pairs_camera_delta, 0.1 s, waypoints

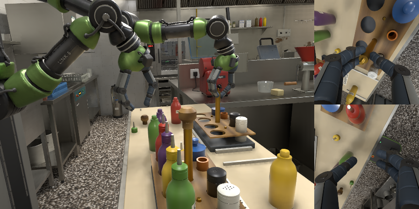R -52 -5 607, 5 97 23, -82 17 -55, 38, tips 0 -28 145, 12 27 147, -12 26 146. L 227 -40 820, -21 97 14, 93 15 34, 7, tips 0 13 144, 12 -10 145, -12 -11 146. Base. Camera 1238, -5 -97 -23

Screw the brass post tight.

R: position x=-1 y=+0 z=+0 rotation rx=+0.0 ry=+0.0 rz=-0.1 grip=-1 thumb thumb_x=+0 thumb_y=+0 thumb_z=+0 index index_x=+0 index_y=+0 index_z=+0 middle middle_x=+0 middle_y=+1 middle_z=+0 | L: position x=+1 y=+0 z=-1 rotation rx=+1.1 ry=+18.9 rz=+3.6 grip=-7 thumb thumb_x=+0 thumb_y=+0 thumb_z=+0 index index_x=+0 index_y=-1 index_z=+0 middle middle_x=+0 middle_y=-1 middle_z=+0 | base forward=+0 left=+0 turn_left=+0.0
